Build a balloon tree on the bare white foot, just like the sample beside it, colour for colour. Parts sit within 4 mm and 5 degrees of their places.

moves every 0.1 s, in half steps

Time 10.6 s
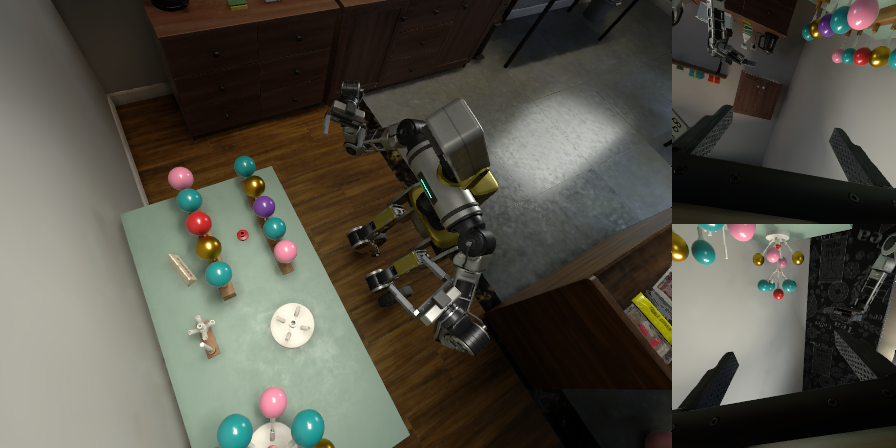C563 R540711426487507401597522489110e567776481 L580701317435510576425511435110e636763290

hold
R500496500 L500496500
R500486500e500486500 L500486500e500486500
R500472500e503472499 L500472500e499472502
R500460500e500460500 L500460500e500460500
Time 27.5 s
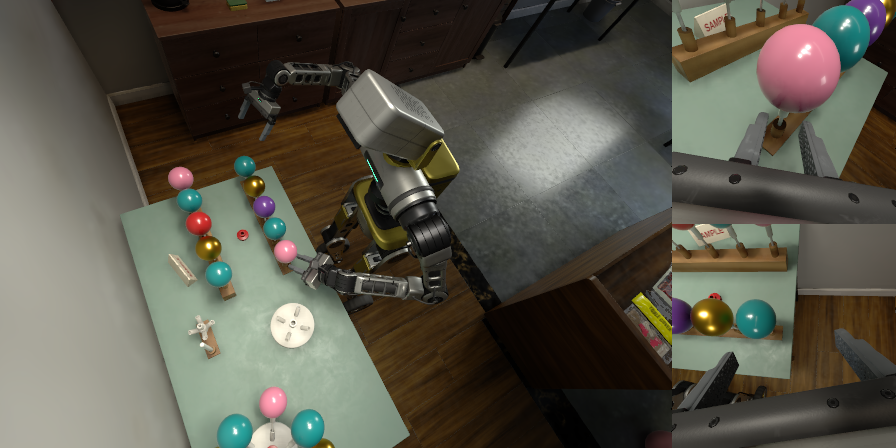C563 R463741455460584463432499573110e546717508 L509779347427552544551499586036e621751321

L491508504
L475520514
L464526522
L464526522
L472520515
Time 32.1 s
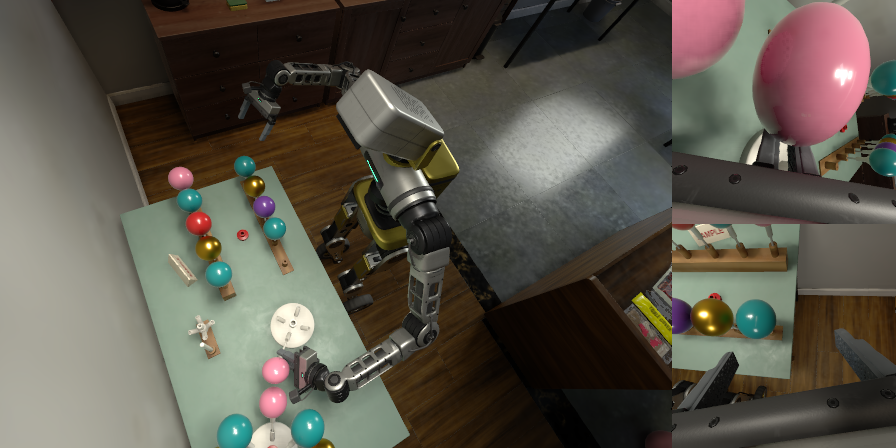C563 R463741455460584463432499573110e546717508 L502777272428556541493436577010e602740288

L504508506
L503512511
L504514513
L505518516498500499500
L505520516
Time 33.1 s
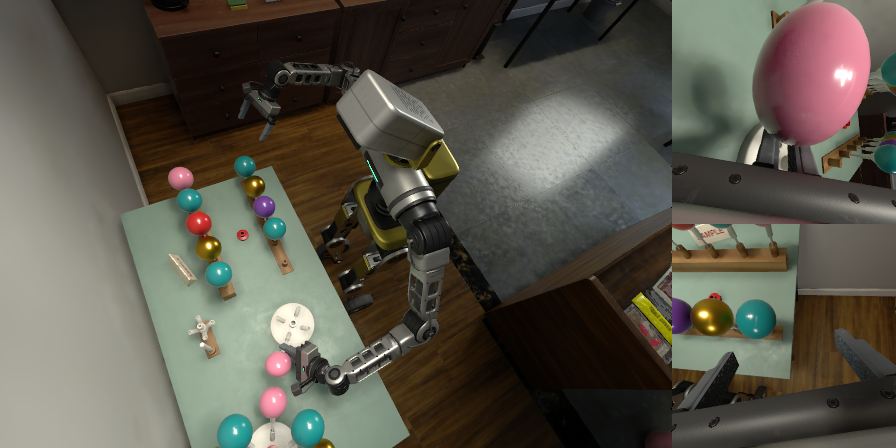C563 R463741455460584463432499573110e546717508 L504784277429556542493434575010e604743291

L500498500500500500526
hold
L500500500
hold
hold
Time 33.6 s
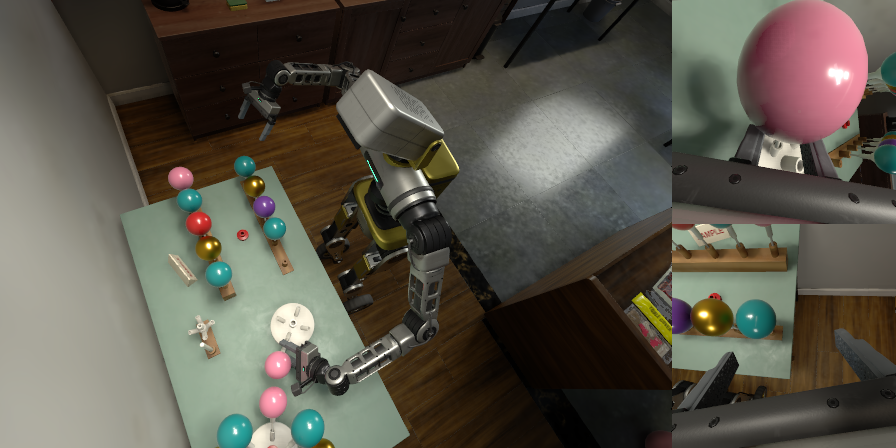C563 R463741455460584463432499573110e546717508 L504784277429556542493434575036e604743291

hold
L516486490500500500506
L536472482500502500500
L548466498494506499500
L550464525487512498500
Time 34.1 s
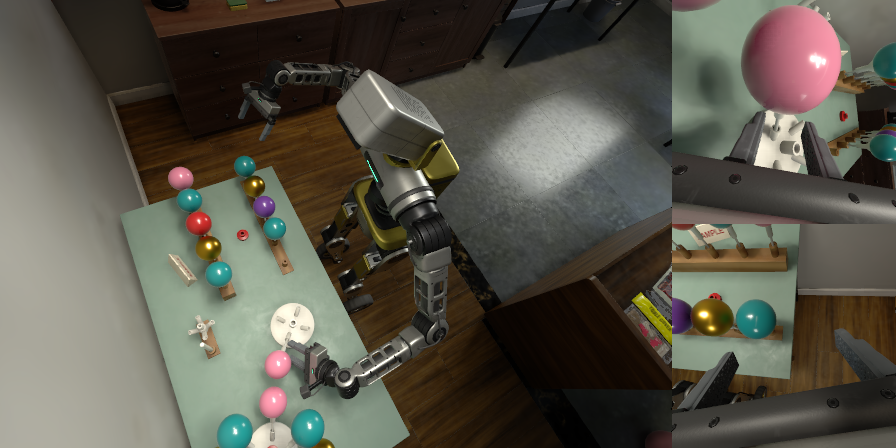C563 R463741455460584463432499573110e546717508 L511778276430558543495436577042e610740290

L538456553482516500500
L518448565478520500500
L475444553473520500500
R500500500 L435446530470520501500
L410454506472520502500
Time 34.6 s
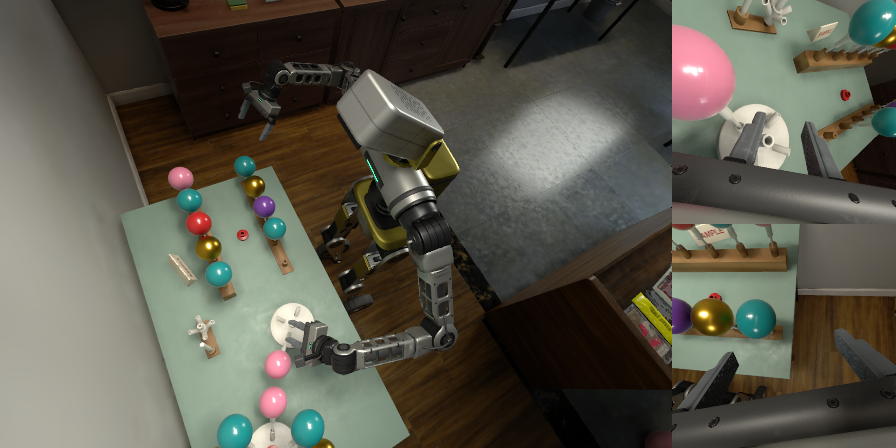C563 R463741455460584463432499573110e546717508 L506764288437567539510456590042e613734285

L401464488472518502500
L396472476471514503500
L395476473471514503500
L395482469473512504500
L394486466472510506500
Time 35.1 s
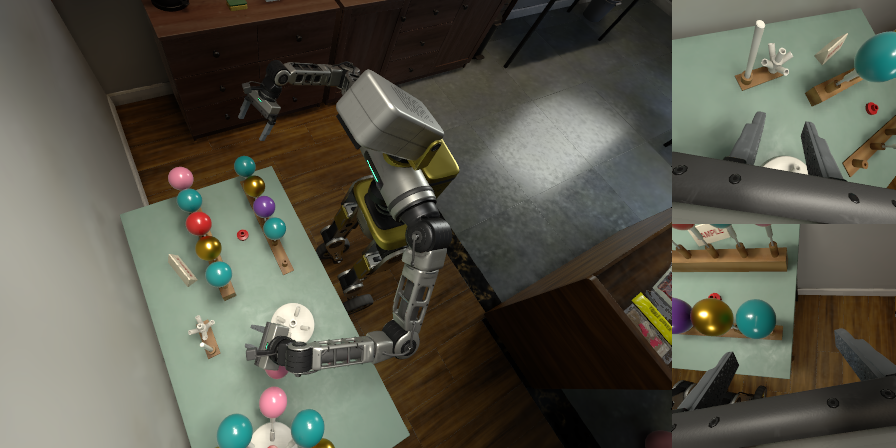C563 R463741455460584463432499573110e546717508 L478758281440575529523481595042e583732279

L394492466474506507500
L395496469477504506500
L404508476479504505500
L421518482482504504500
L454516492
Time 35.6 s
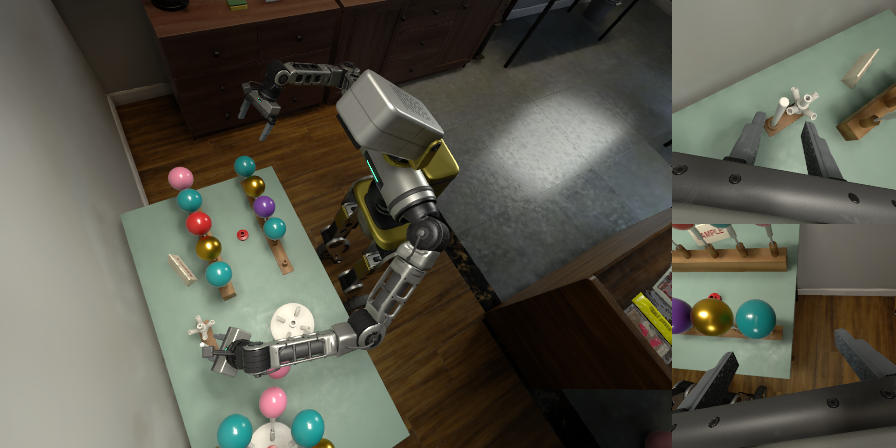C563 R463741455460584463432499573110e546717508 L454759275438577518528500596042e558727284

L483508498
hold
hold
hold
hold
L487520503
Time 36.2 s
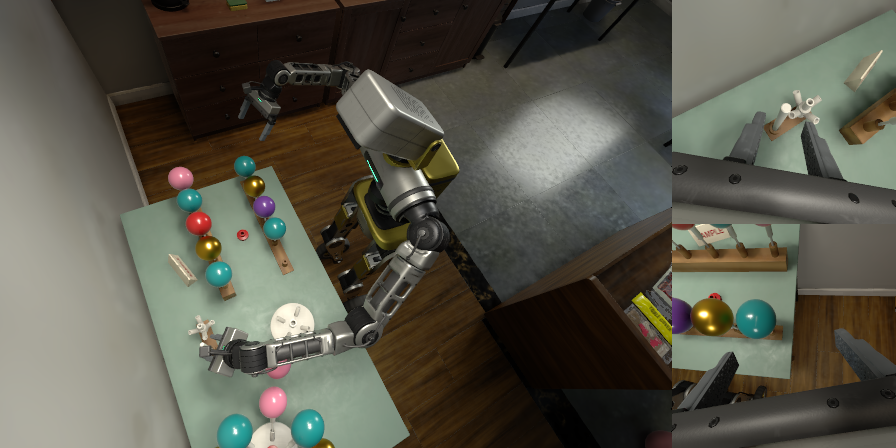C563 R463741455460584463432499573110e546717508 L453760275438577518527500596042e556726285

L472538506
L468540510
L471532508
L479524505
L487516504
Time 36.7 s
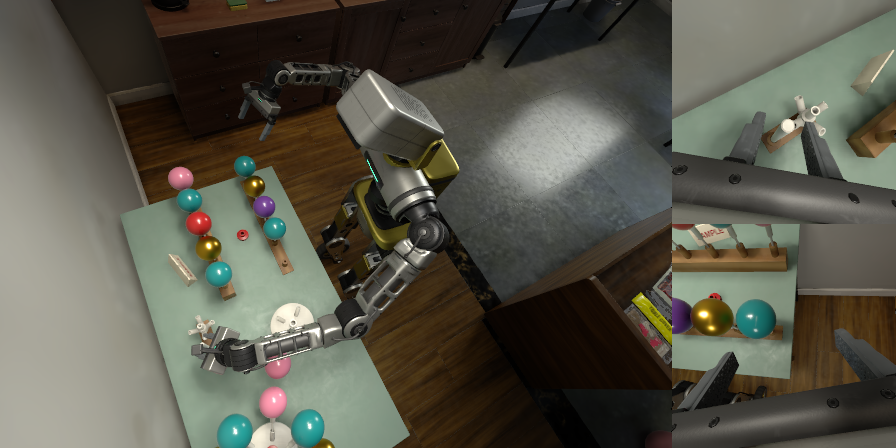C563 R463741455460584463432499573110e546717508 L447769276438577518527500596042e549726291

L495508502
hold
hold
hold
L500500500500498500460
L500500500500500500460
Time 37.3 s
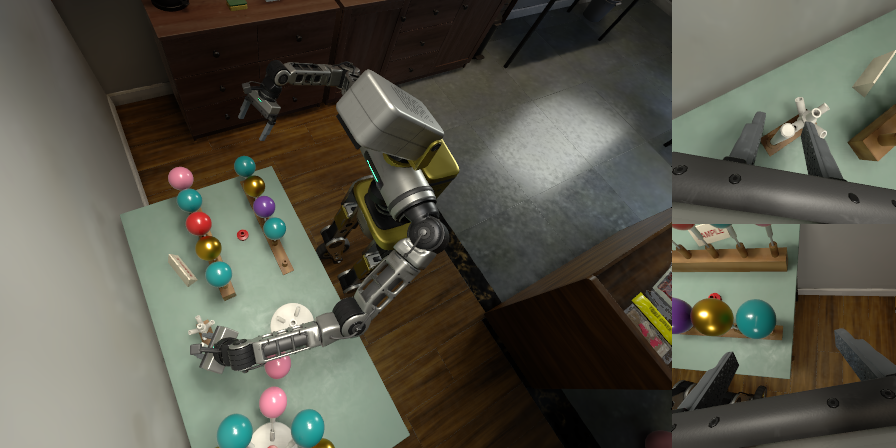C563 R463741455460584463432499573110e546717508 L446770277438576517527500596042e548726291

L500500500500500500460
L500500500500500500488
hold
hold
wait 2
L500484500
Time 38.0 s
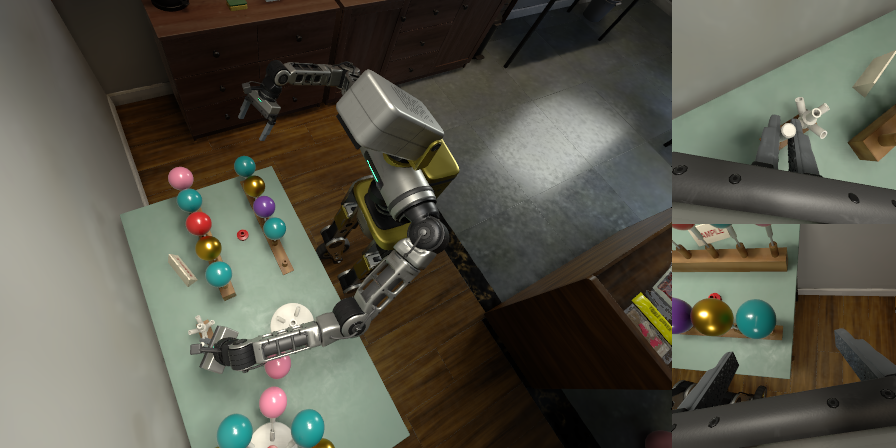C563 R463741455460584463432499573110e546717508 L446770277438576517527500596011e548726291

L498468499
L498456499
L504456502500502500500
L523462507499510502500
L545474514499518502500
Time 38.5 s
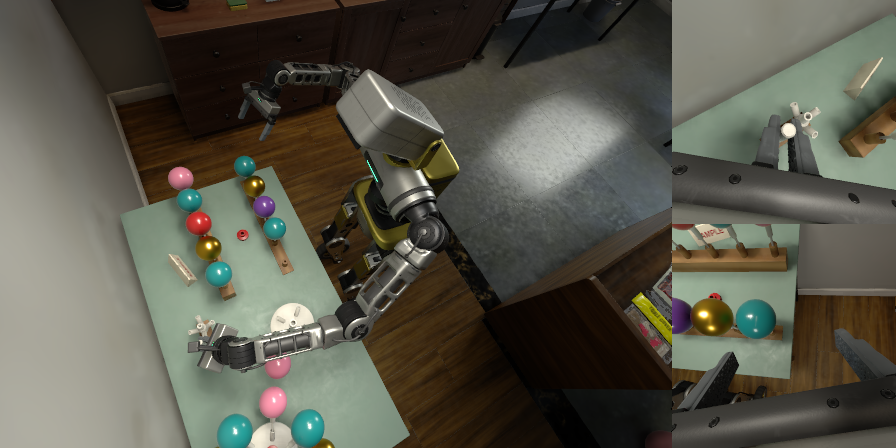C563 R463741455460584463432499573110e546717508 L448760277438576519530501596011e550724288

L565490522499526502500
L578500528499530502500
L591508533499530502500
L598510537499532502500
L603506541499532502500
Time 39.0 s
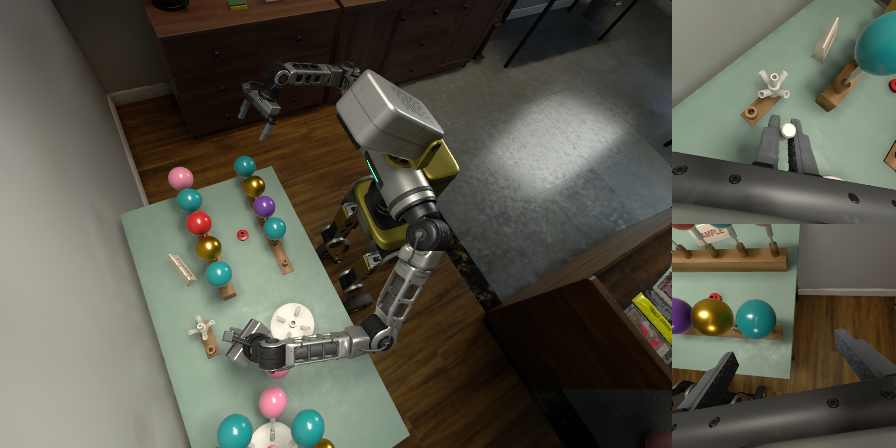C563 R463741455460584463432500573110e546717508 L469760285443576532553503585011e570731282

L603500541499532502500
L603492539498532499500
L603484539499532497500
L596474536502532496500
L587470531502532496500
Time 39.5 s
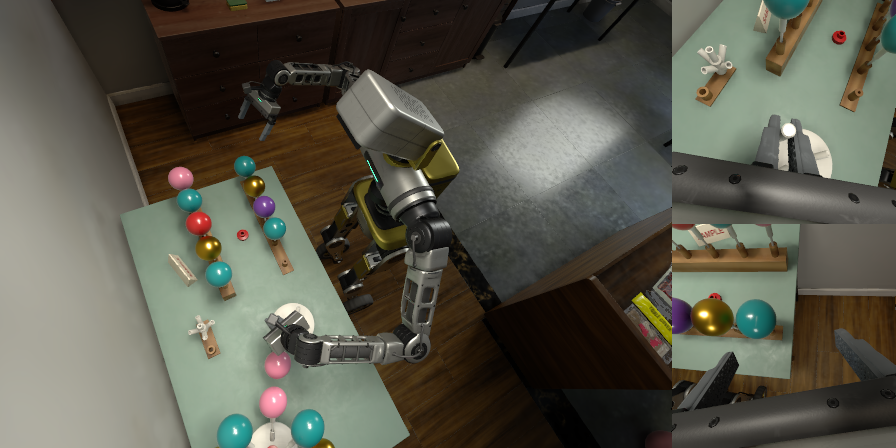C563 R463741455460584463432499573110e546717508 L496756295455577546575504566011e591729276

L575470525502530496500
L562478518505526496500
L541500512504518497500
L524520506503512499500
L510518503501506498500
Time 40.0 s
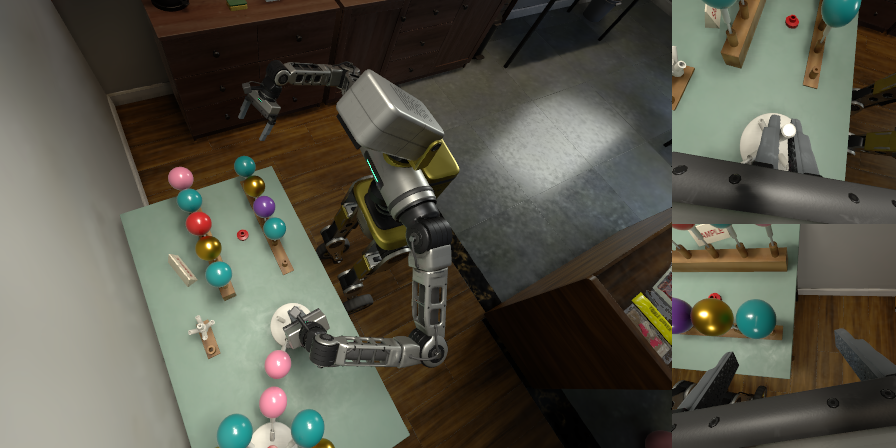C563 R463741455460584463432499573110e546717508 L511754300467576556587501550011e599725274

hold
L498502499
hold
hold
L500504500
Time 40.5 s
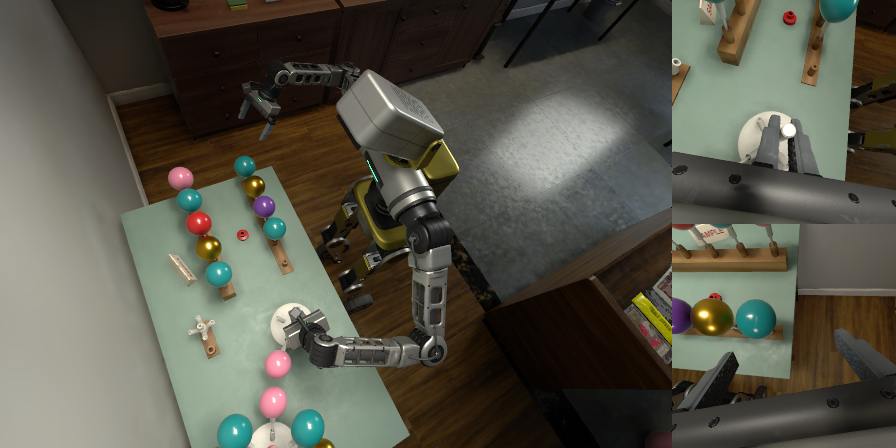C563 R463741455460584463432499573110e546717508 L511755300469577556587500549011e599725274

L499510502
L499516502
L500520500
L500530500
L500536500
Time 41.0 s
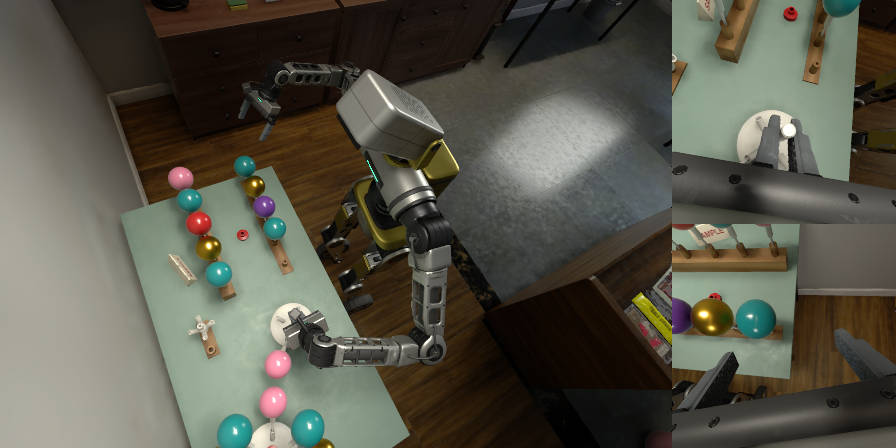C563 R463741455460584463432499573110e546717508 L511760300468577556587500549011e599727275

L500530500
L500518500
L500508500
hold
hold
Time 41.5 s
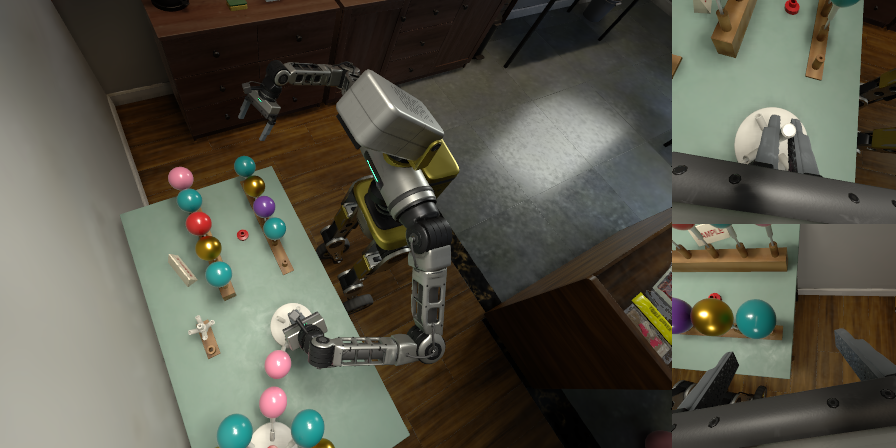C563 R463741455460584463432499573110e546717508 L511764300468577556587500549011e600728276

L500500500500500500531
hold
hold
hold
hold
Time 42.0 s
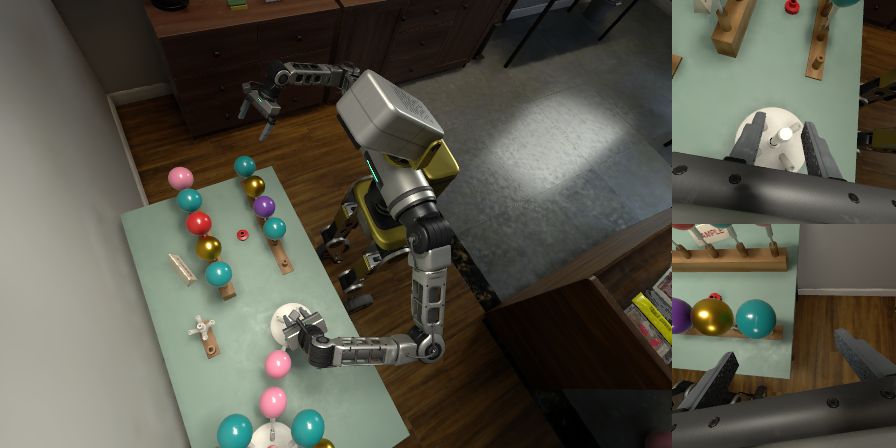C563 R463741455460584463432499573110e546717508 L511764300468577556587500549042e600728276

hold
hold
hold
hold
hold
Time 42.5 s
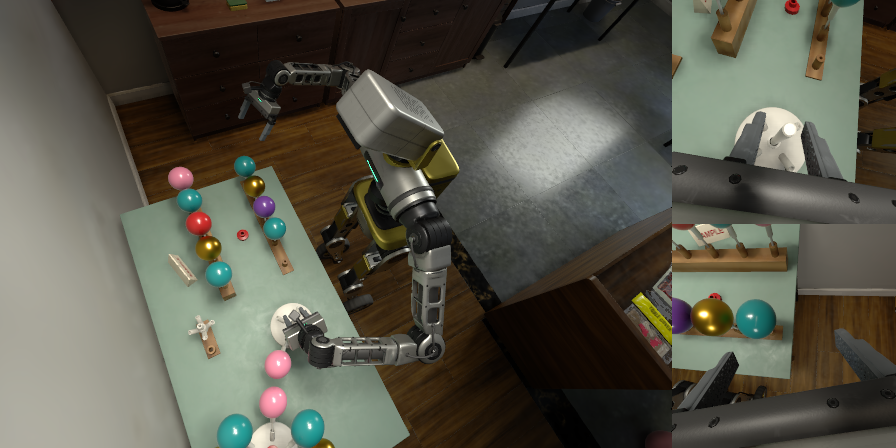C563 R463741455460584463432499573110e546717508 L511764300468577556587500549042e600728276

L507482486500500500528
L514462473
L510444485493504496500
L498438508486506493500
L478442538481506493500
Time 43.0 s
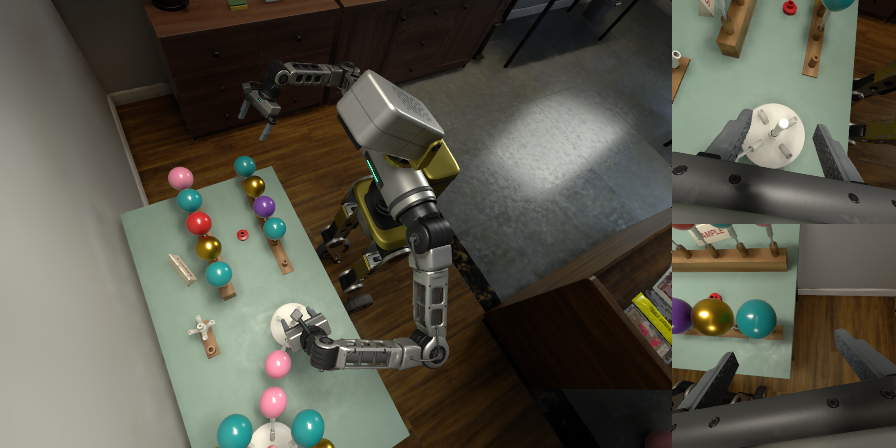C563 R463741455460584463432499573110e546717508 L512754298472580553588500547070e598723273

L463454564479506496500
L450476580481506502500
L442496587485506503500
L439518588489504508500
L439532588495502513500
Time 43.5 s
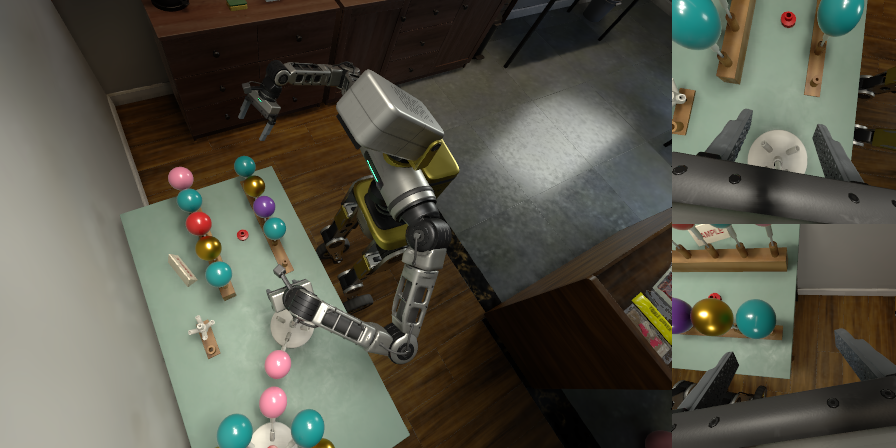C563 R463741455460584463432499573110e546717508 L499749318473587541590508542070e578728277

L441546584502502514500
L441552580506502514500
L444558579509504513500
L445562577514504512500
L447566576520504510500
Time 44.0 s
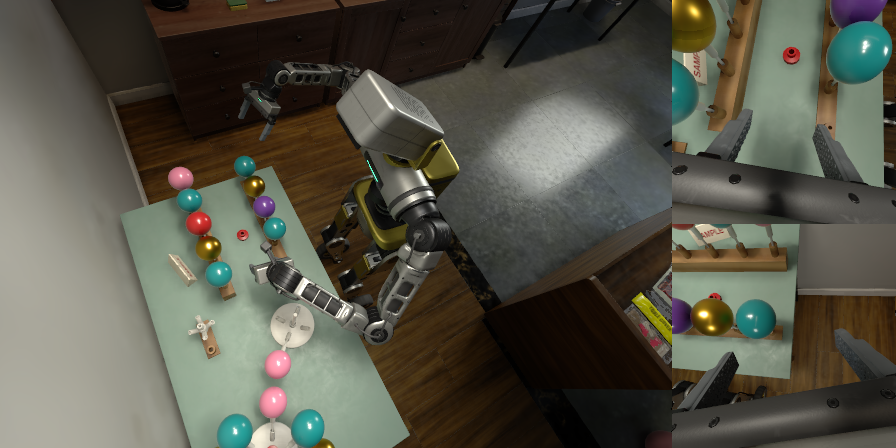C563 R463741455460584463432499573110e546717508 L483763340464581547590517540070e568739290

L449568573524504506500
L450570571527504500500
L452572572529504497500
L454572573530506495500
L456572569529506492500
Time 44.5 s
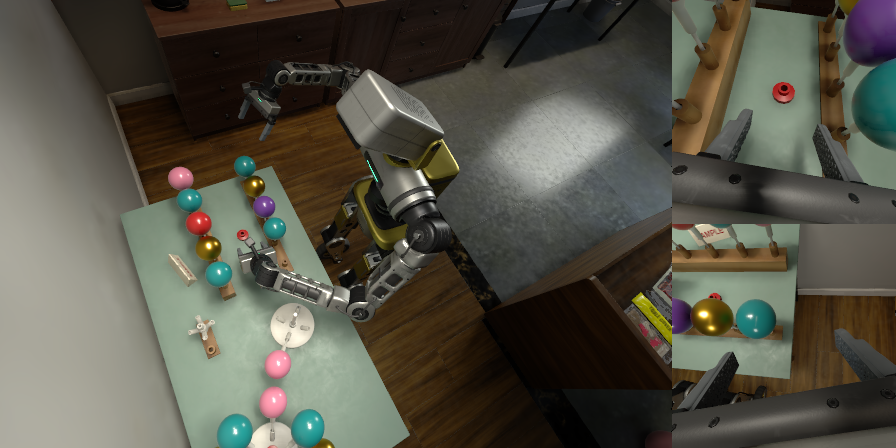C563 R463741455460584463432499573110e546717508 L470782360467567566592507539070e558745307

L461566563521504495500
L468556553511500497500
L482534531
L494512508500500500500
hold
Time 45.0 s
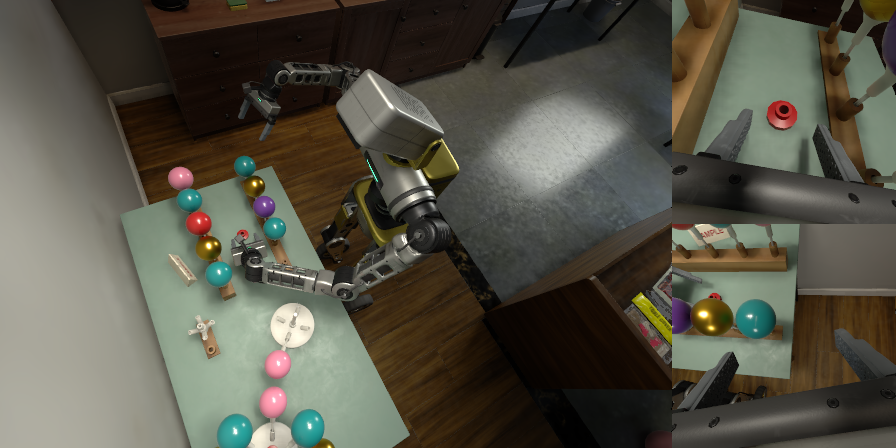C563 R463741455460584463432499573110e546717508 L463793372471561573593500537070e549744320

hold
hold
hold
L493516519
L485530535
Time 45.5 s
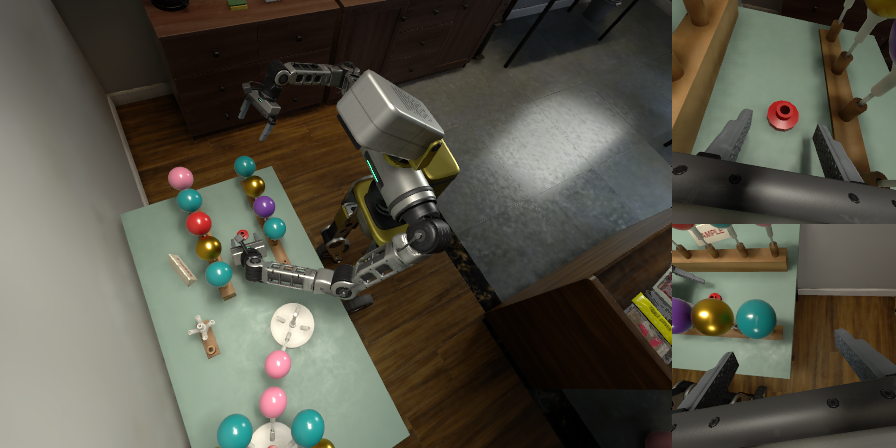C563 R463741455460584463432499573110e546717508 L462795374471561573593500537070e548744321

L484532539
L486526531
L490520524
L494514517
hold
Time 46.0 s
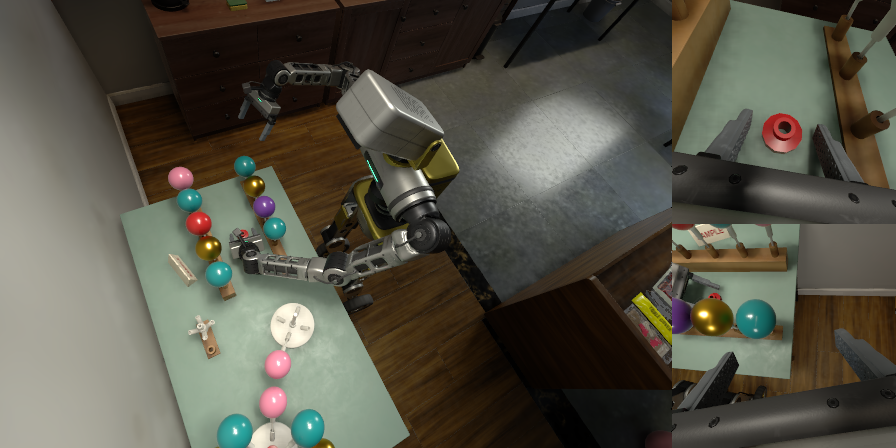C563 R463741455460584463432499573110e546717508 L460801381471561573593500537070e542741330

L499502502
hold
hold
L500500500500498500460
L500500500500498500460
L501500498500500500460
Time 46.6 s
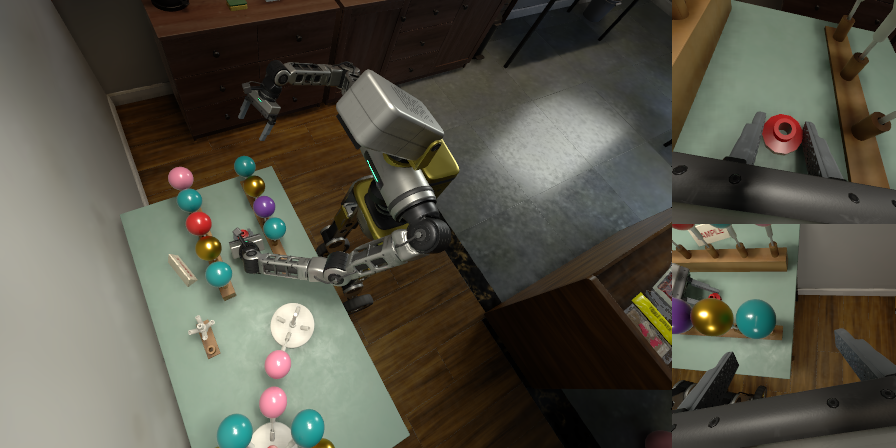C563 R463741455460584463432499573110e546717508 L460801381470561573593500538042e542741330

L500500500500500500490
L500500500500500500490
L500500500500500500490
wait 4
L500486500
L498472499
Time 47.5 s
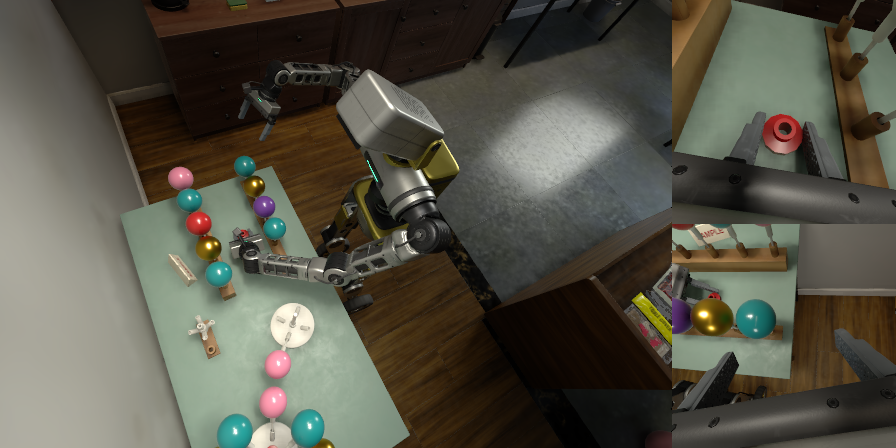C563 R463741455460584463432499573110e546717508 L459800381470561573593500538042e543742330

L496468491498498504500
L493474478495494509500
L491488460495490513500
L492498442494486517500
L498496429493482519500
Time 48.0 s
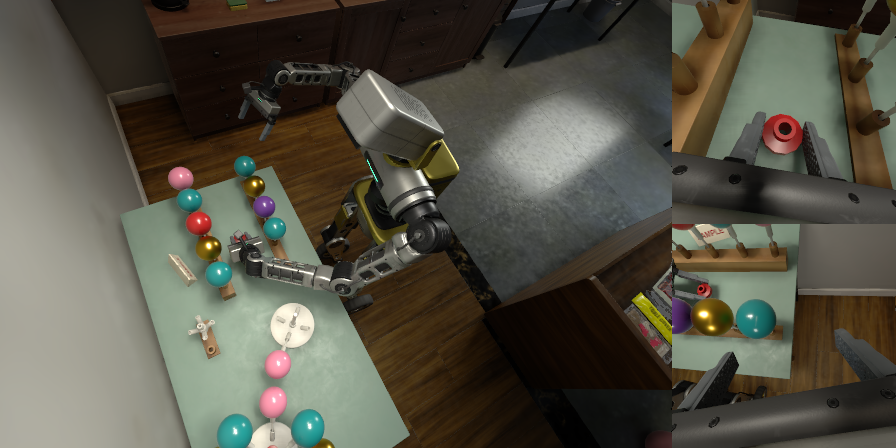C563 R463741455460584463432499573110e546717508 L458795372460561568589510544042e549745323

L507486420491478518500
L520472416492472516500
L529460416495470515500
L536452422495468513500
L538448425497466510500
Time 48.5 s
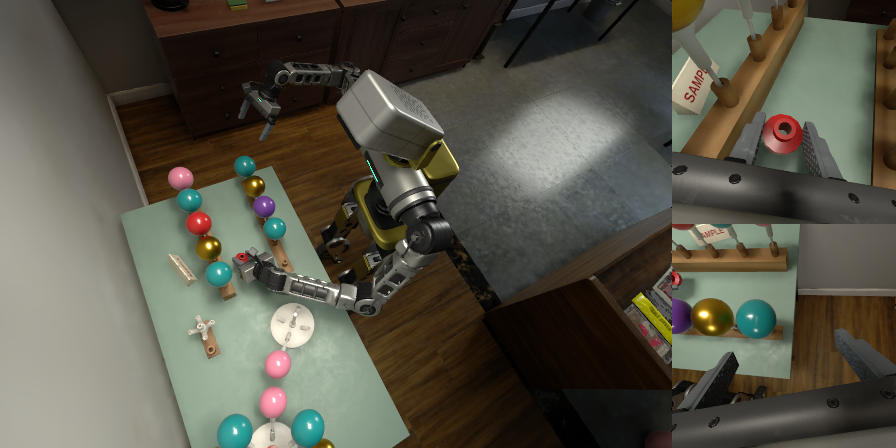C563 R463741455460584463432499573110e546717508 L463787351436558550573526563042e569751309

L541446429498464508500e582514488
L544444431500464504500e580514502
L550444433502464501500
L552444432503464499500
L555442432505464498500
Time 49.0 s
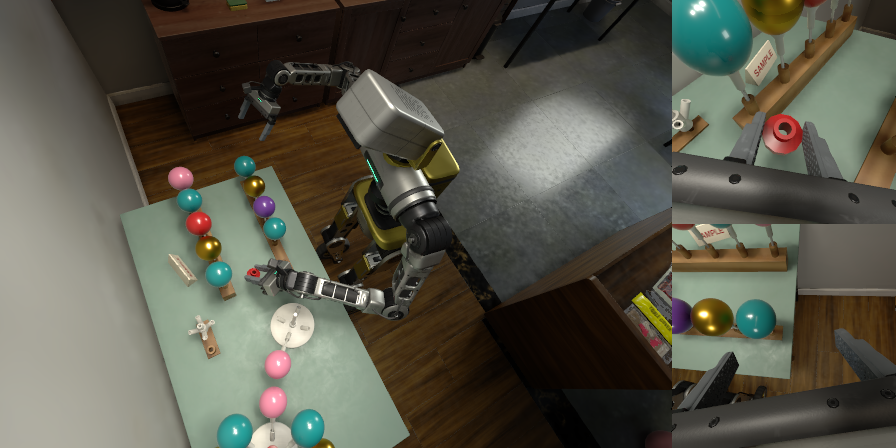C563 R463741455460584463432499573110e546717508 L476772332421555526547528584042e590754308

L559442433506464496500
L560444434510468494500
L562444435513472493500e545494496
L564446436515476492500e542488488
L566448437517480493500e542482479
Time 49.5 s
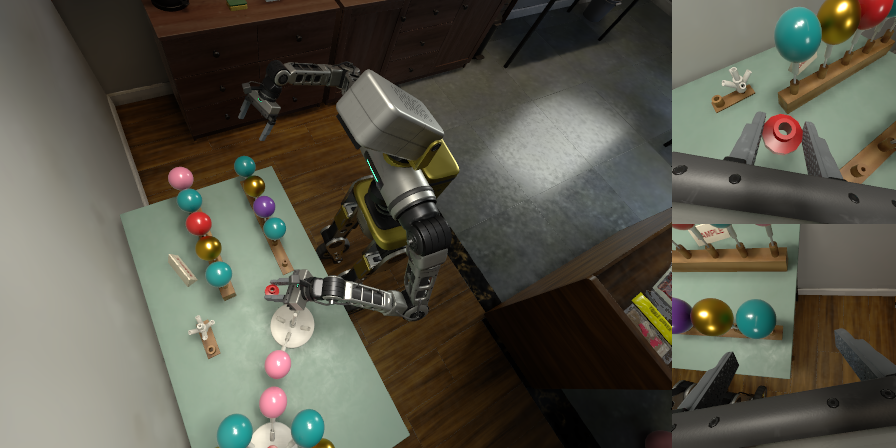C563 R463741455460584463432500573110e546717508 L493756314419558508522518596042e604752307

L564454441518486491500e542476470
L559462445518490491500
L551472452516494495500
L543482459515496497500
L529502470
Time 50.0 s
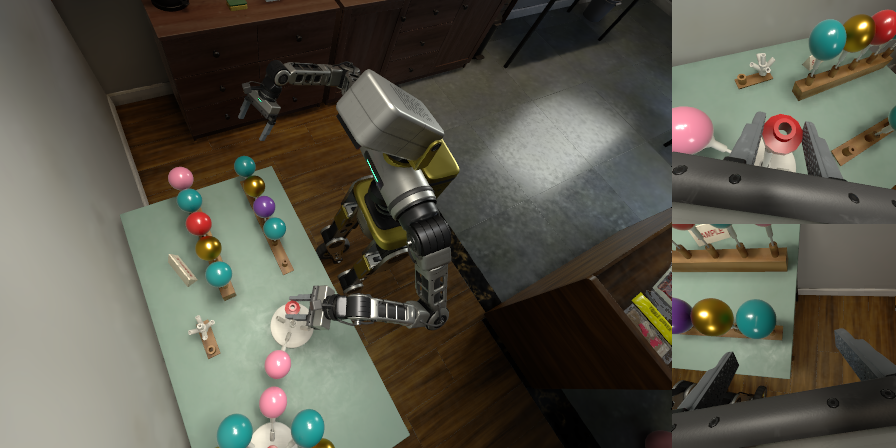C563 R463741455460584463432499573110e546717508 L508747300421561510514502599042e616745301

L516520481
L506518492
L503508499501500498500
L500500500
hold
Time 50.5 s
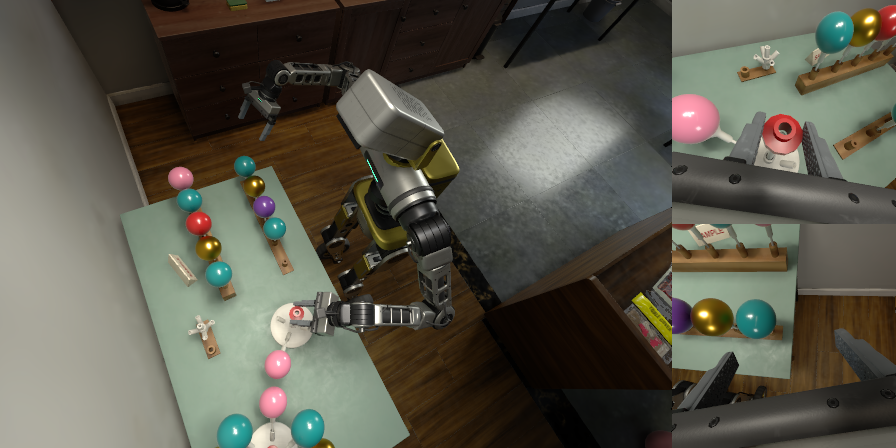C563 R463741455460584463432499573110e546717508 L510750297422562511514500599042e619745301

hold
L497504501
L495508504497500501500
L496508503
L499508502
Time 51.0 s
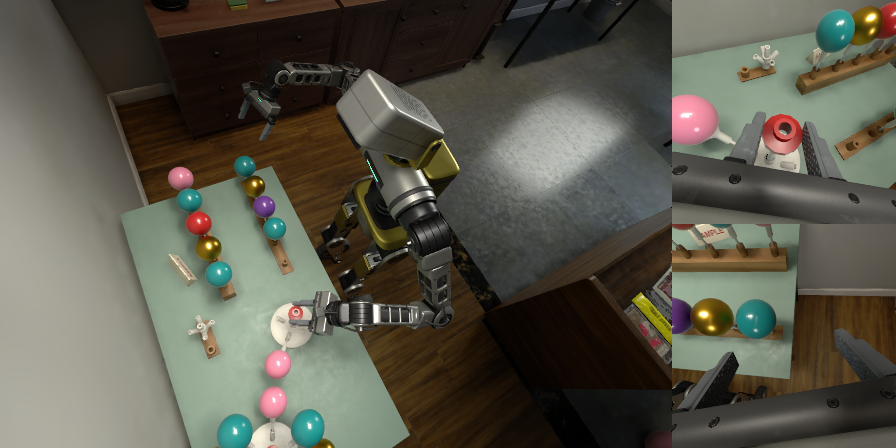C563 R463741455460584463432499573110e546717508 L510751298422561510514502599042e618745302

L500514500
L500522500
L500536500
L501552498
L501572498e511510531
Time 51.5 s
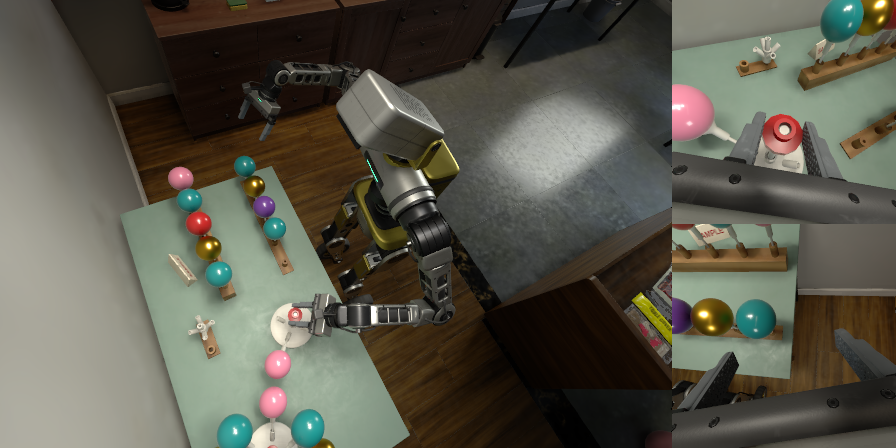C563 R463741455460584463432499573110e546717508 L510759298422561510514502599042e620746305

L501588498e510512534
L500594500503500499500e506510528
L501590498
L501574498
L501554498
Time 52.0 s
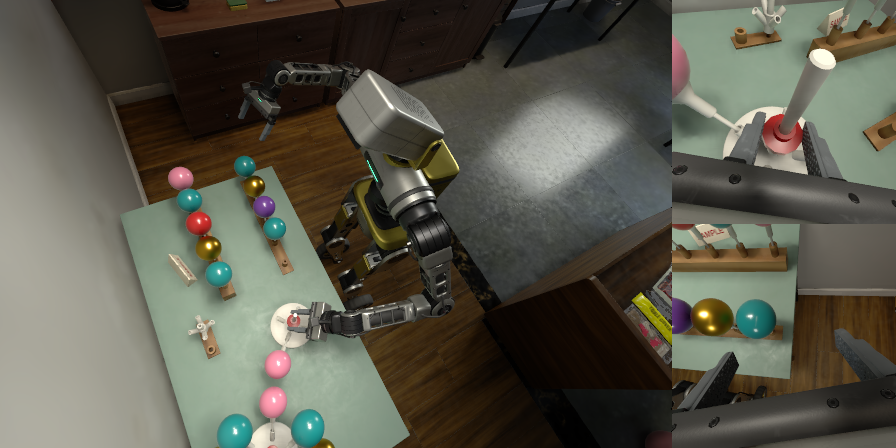C563 R463741455460584463432499573110e546717508 L510782297422562511514500599042e622748311

L500534500
L499520502
L500510500
hold
hold
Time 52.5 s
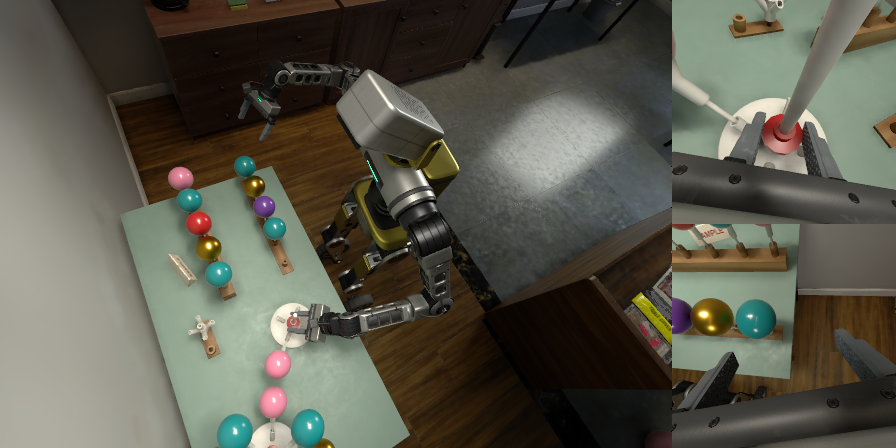C563 R463741455460584463432499573110e546717508 L510787297422562511514500599042e621748312

hold
L500500500500500500528
hold
hold
hold
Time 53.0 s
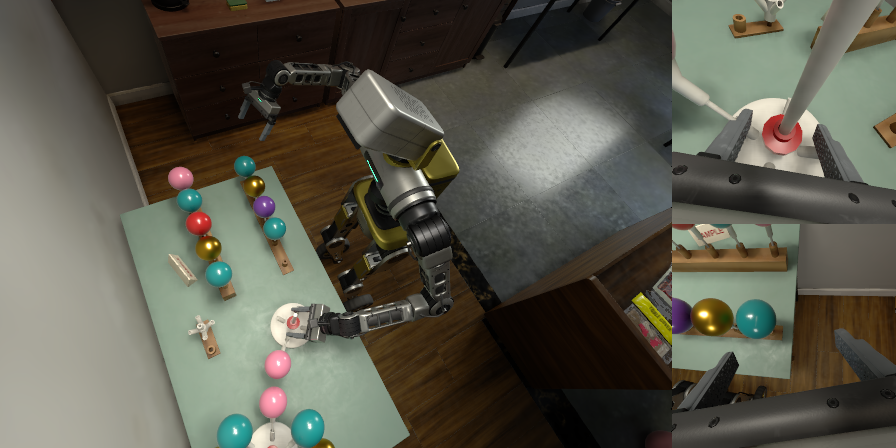C563 R463741455460584463432499573110e546717508 L510787297422562511514500599070e621748312

hold
hold
L520484497500500500468
L537468494
L544452493499498502500
L539440495498496504500
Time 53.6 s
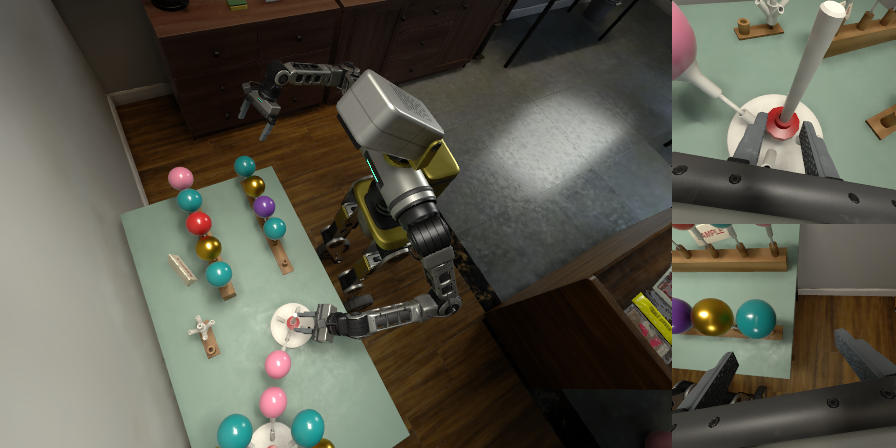C563 R463741455460584463432499573110e546717508 L516781296422561510514501599038e628745311

L528422498496496503500e529482506
L511406501e512490495
L491398504496500498500e485498472
L472400506498502495500e457502449
L453408509499506493500e425506428
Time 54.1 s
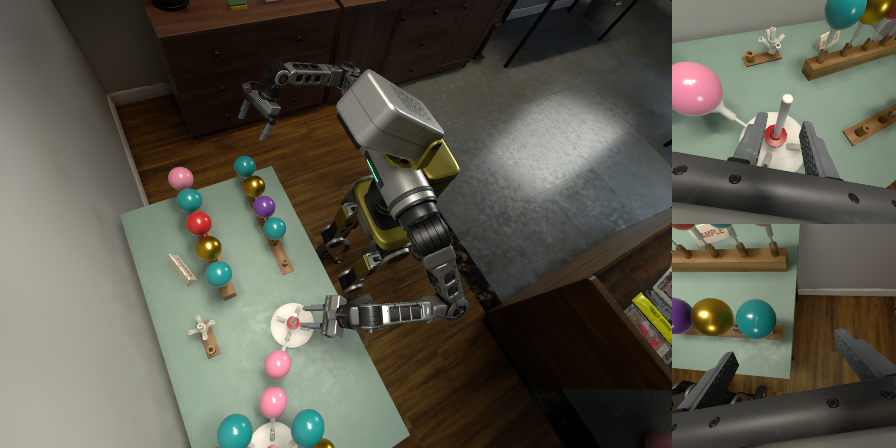C563 R463741455460584463432499573110e546717508 L517756297422562508512503599038e628742306

L436418512502508492500
L420434511501510489500
L410450508502512487500
L402472504502512487500e364484451
L394490500502514487500e366486477
